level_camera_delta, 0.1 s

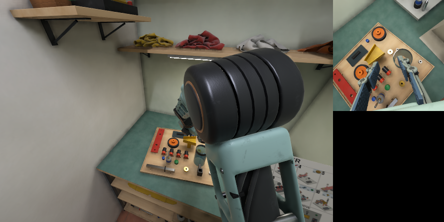R 167 522 508, 34 87 35, 71 0 -70, 52. Base. Camera 756, 0 56 83, 100 0 0

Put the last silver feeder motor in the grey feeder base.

R447502491502506498500
